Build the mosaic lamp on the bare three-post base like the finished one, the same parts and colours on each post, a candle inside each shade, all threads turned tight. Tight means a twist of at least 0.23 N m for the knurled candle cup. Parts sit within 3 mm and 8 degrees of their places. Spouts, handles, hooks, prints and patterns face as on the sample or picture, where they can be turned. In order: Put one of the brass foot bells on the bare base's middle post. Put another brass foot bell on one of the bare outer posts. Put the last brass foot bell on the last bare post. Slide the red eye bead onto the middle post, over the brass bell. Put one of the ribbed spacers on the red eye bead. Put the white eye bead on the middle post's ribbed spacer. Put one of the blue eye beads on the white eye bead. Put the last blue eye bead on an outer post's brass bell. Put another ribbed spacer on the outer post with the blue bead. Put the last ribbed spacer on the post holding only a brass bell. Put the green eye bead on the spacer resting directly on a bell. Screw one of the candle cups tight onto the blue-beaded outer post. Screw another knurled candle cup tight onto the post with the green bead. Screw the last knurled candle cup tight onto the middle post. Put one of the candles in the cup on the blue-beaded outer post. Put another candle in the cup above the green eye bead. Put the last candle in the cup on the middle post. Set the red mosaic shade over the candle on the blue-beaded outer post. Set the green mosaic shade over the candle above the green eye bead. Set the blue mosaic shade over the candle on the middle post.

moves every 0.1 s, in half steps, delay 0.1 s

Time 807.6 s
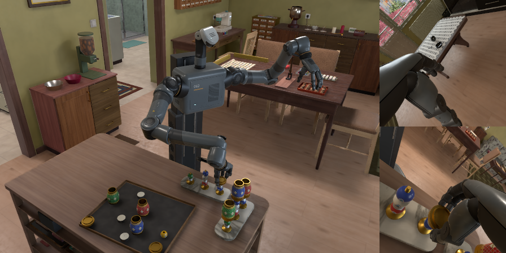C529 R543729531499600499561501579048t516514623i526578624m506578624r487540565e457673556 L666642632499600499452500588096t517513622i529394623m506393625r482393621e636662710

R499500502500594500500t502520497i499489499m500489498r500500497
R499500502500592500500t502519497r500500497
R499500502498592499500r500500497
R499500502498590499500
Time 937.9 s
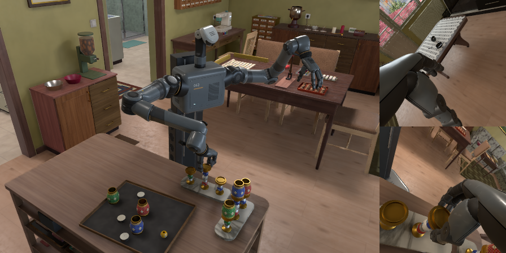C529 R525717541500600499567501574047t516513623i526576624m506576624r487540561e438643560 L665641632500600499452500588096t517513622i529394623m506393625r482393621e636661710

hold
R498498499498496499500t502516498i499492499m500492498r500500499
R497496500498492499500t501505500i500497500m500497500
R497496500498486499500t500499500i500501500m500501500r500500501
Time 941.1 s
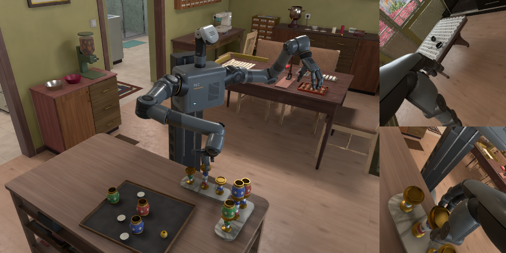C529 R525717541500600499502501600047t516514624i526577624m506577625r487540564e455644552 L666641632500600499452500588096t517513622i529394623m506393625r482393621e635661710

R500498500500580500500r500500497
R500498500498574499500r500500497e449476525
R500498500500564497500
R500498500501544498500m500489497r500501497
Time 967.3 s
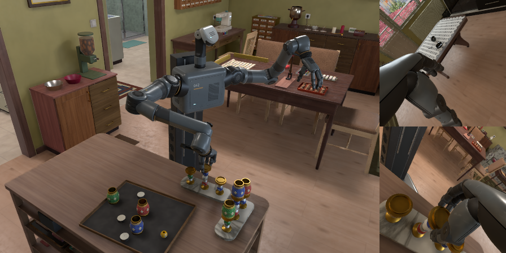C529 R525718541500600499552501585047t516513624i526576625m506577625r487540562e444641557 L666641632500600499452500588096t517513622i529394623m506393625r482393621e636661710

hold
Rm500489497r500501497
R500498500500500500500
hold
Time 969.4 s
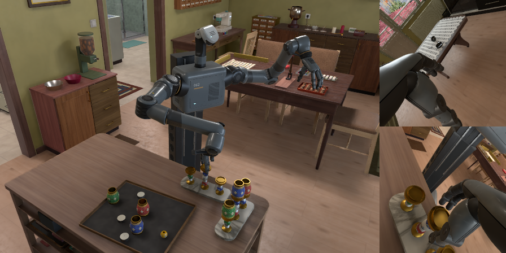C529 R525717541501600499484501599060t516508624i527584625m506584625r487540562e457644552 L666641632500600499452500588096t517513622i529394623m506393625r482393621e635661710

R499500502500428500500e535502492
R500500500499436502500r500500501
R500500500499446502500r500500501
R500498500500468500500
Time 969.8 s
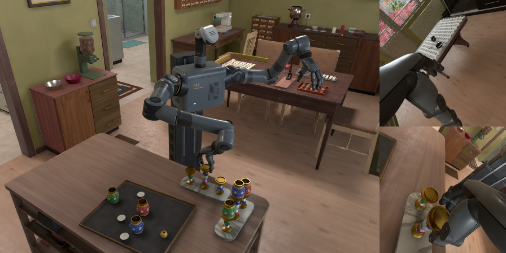C529 R525717541500600500432500573059t517509624i527584625m506585625r487540566e465645550 L666641632500600499452500588096t517513622i529394623m506393625r482393621e636661710

hold
hold
hold
hold
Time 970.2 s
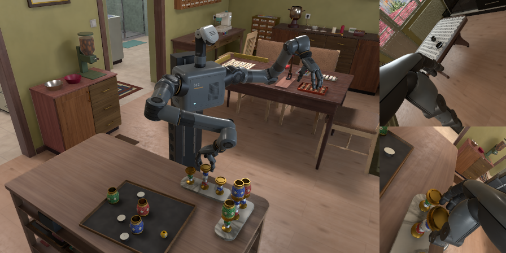C529 R525717541500600500426500567059t517509624i527584625m506585625r487541566e465645550 L666641632500600499452500588096t517513622i529394623m506393625r482393621e636661710

hold
R500502500
hold
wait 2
R500500500500504500500t500505500i500495500m500495500
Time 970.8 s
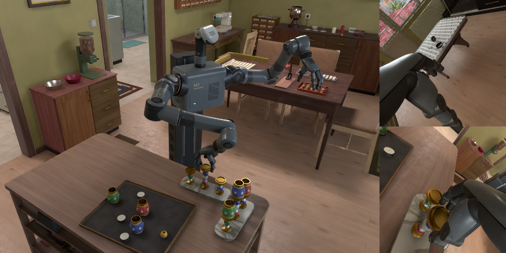C529 R525717541500600500426500567059t517509624i527584625m506585625r487541566e466646550 L666641632500600499452500588096t517513622i529394623m506393625r482393621e636661710

R500500500500510500500
R500500500500518500500t500505500m500495500
R500500500500530500500t500499500i500495500m500494500
R497500500500552500500i500495500m500494500e482494503
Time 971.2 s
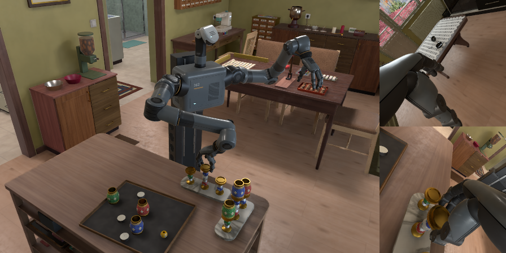C529 R525718541500600500436500577051t516512624i526579625m506579625r487541566e464646550 L666641632500600499452500588096t517513622i529394623m506393625r482393621e636661710

R499500502500570500500i500500499m500498500
R500500500498586499500t501509500i500498500m500498499r500500499
R501500498498596499500t502517498i500495499m500495498r500500497e443490516
R500500500501600498500t502522497i499491499m500491497
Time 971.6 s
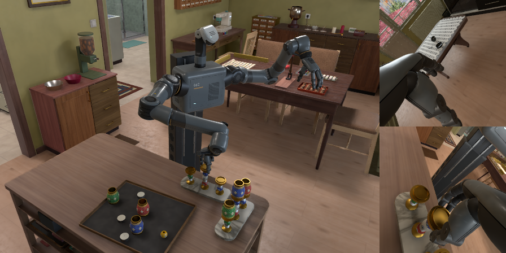C529 R525718541500600499493501600048t516513624i526578625m506577625r487541565e455644552 L666641632500600499452500588096t517513622i529394623m506393625r482393621e636661710

R499500502501598498500r500500497
R499498502501582498500t502521497i499489499m500489498r500500497e439480528
R499498502501560498500
R499498502501532498500r500500497
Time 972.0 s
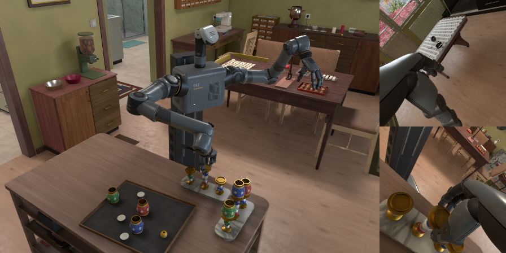C529 R525718541500600499548501588047t515514624i526577625m506577625r487541562e445642556 L665641632500600499452500588096t517513622i529394623m506393625r482393621e636661710

hold
Rm500489497r500501497
hold
hold
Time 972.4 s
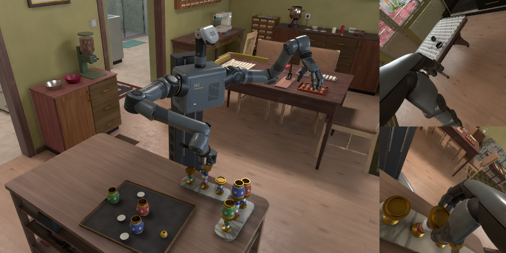C529 R525718541500600500555500583047t515514624i526577625m506577625r487542558e442641558 L666641632500600499452500588096t517513622i529394623m506393625r482393621e636661710

Rr500501498
Rt502511499i500495499m500494498r500500499
R499496502499496502500t500501500i500500501m500499500r500500501
R499496502499490502500t500499500i500501500m500501500
R499496502500484500500t500499500i500501500m500502500
R499498502500466500500t500498500i500502500m500502500
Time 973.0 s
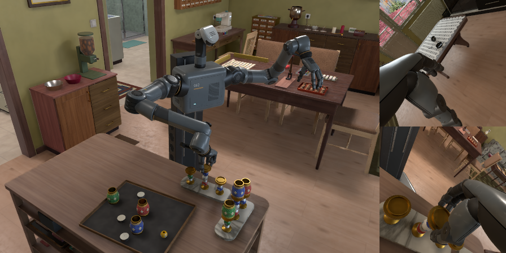C529 R525717541500600499552501585050t515512624i526578625m506578625r487542558e443641558 L666641632500600499452500588096t517513622i529394623m506393625r482393621e636661710

R500500500500440500500t500498500i500503500m500503500
R501500498500418500500t500495500i501506500m500506500r500499503e563512474
R501500498500404500500t501497500r500499505
R500500500499398502500t501500500i500502500m500503500r500499505
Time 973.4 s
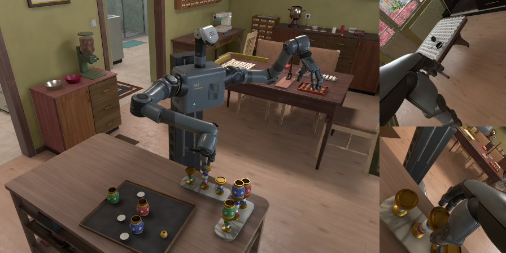C529 R525717541501600500504500600058t515508624i527583625m506583625r487541560e455644553 L665641632500600499452500588096t517513622i529394623m506393625r482393621e636661710

R499500502499394502500r500499505e559508484
R499500502499406502500t501502500
R500500500499426502500m500500499
R500500500499452502500
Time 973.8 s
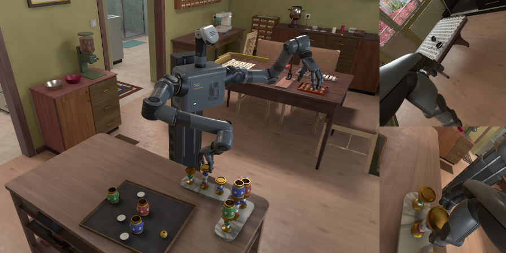C529 R525717541501600500437501577059t516509624i527584625m506585625r487540566e465646550 L666641632500600499452500588096t517513622i529394623m506393625r482393621e636661710

R501500498500480500500
R500500500500496500500r500500501
hold
hold
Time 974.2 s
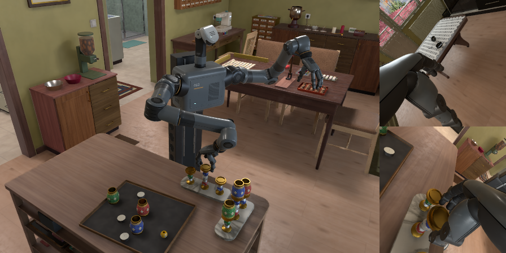C529 R525717541500600500426500567059t517509624i527584625m506585624r487540567e465646550 L666641632500600499452500588096t517513622i529394623m506393625r482393621e636661710

Rt500505500i500497499m500495500
R500500500500504500500
Ri500496500m500495500
Rt500499500i500495500m500495500
Rm500495500
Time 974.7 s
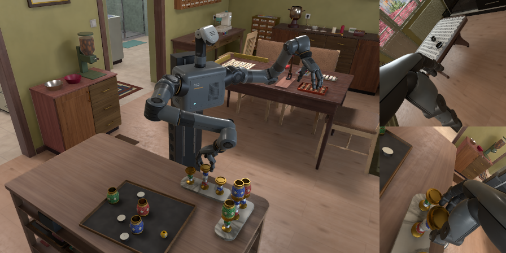C529 R525717541500600500427500568052t517512624i527581624m506580624r487540567e465646550 L666641632500600499452500588096t517513622i529394623m506393625r482393621e636661710

Ri500499500m500495500
R500504500t501509500i500497500m500498500r500500499
R500510500t502525497i499490499m500492498r500500497
R500514500500502500500t503538491i499483497m500486495
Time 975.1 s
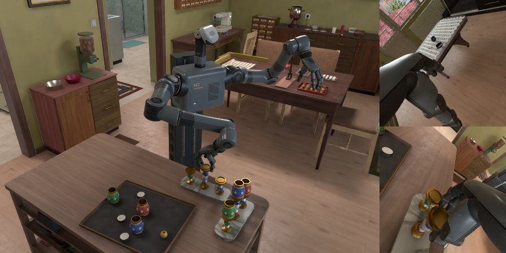C529 R525717541500600500427501568050t517511624i526578625m506576625r487540567e465646550 L665641632500600499452500588096t517513622i529394623m506393625r482393621e636661710

Rt503539489i499481496m500483495r500500497
R499512502500508500500t504540488i498479495m500481494r500500497
R499512502500516500500r500500497
R499512502502526501500r500500497
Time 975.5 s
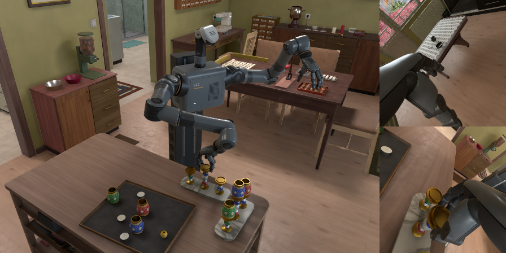C529 R525718541501600499430501572046t516514624i526577624m506576624r487540562e465646550 L666641632500600499452500588096t517513622i529394623m506393625r482393621e636661710

R500512500502538501500r500500497
R500512500501548498500
R499512502501554498500r500501498
R499512502503560500500
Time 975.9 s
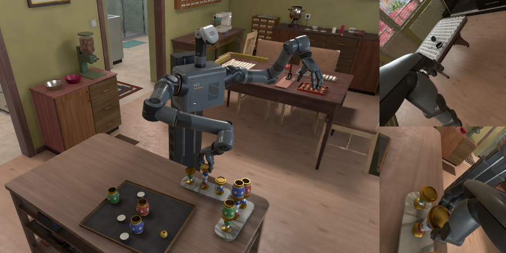C529 R525718541501600499454501589046t516514624i526576624m506576624r487540559e461647551 L666641632500600499452500588096t517513622i529394623m506393625r482393621e636661710

R499512502502562501500
R499512502502560501500r500501499
R499512502501562498500
R499512502501562498500
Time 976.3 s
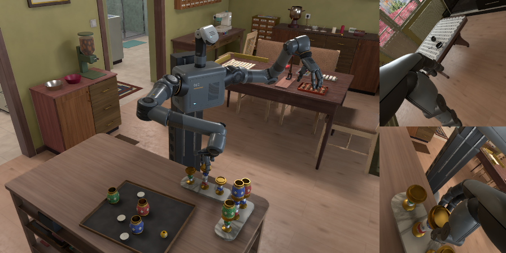C529 R525718541500600499492501600046t515514623i526576624m506576624r487541558e455647552 L666641632500600499452500588096t517513622i529394623m506393625r482393621e636661710

R499512502503560500500t506540488r500501499
R499512502503560500500
R499512502502562501500
R499512502502556501500
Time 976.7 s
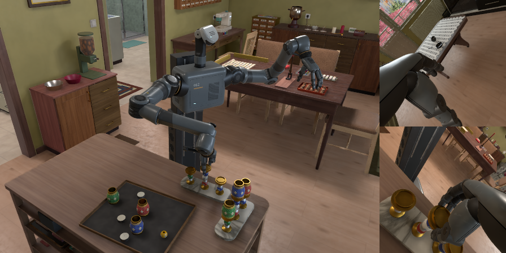C529 R525718541500600499537501593046t515514623i526576624m506576624r486542557e446645556 L665641632500600499452500588096t517513622i529394623m506393625r482393621e636661710

R499514502501546498500
R499514502501530498500
R499512502502514501500
hold
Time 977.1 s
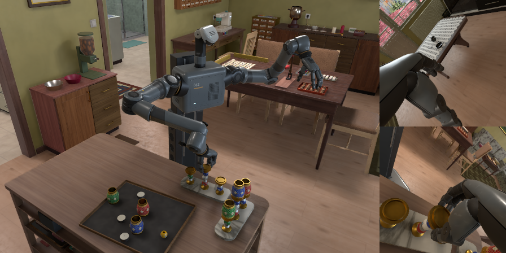C529 R525718541501600499566501576046t515514623i526576624m506576624r486543557e438643560 L665641632500600499452500588096t517513622i529394623m506393625r482393621e636661710

hold
hold
R497496500503496500500t503521497i499490499m500490498
R496490502503492500500t500499500i500499500m500499500
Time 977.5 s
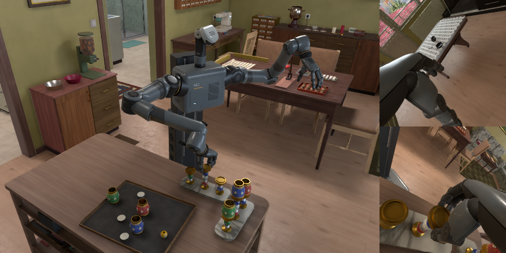C529 R525718541500600499566500575046t515514623i526577625m506576624r486543557e438643560 L666641632500600499452500588096t517513622i529394623m506393625r482393621e636661710

R497492503503490500500i500501500m500500499
R497494503501486498500t500499500i500501500m500501500
R497494503500476500500t500499500i500502500m500502500
R499498502500464500500t500498500i500502500m500502500
